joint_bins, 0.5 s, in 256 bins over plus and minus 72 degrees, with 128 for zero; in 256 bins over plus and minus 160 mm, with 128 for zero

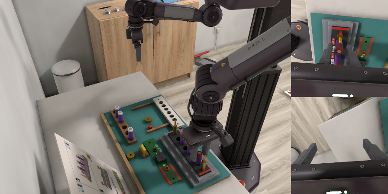R joints -2 -10 -2 106 -35 -107 35, 424 -134 160, 0 0 -100, 0 100 0, 110. L joints 72 86 -119 107 -44 -14 34, 285 432 88, 0 0 -100, 94 33 0, 32. Torso joints 875. Base. Camera 487 922 717, -7 -79 -61, -99 11 -3

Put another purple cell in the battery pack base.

129 128 128 127 128 128 128 255 136 123 141 135 105 128 143 74 128 128 128 128
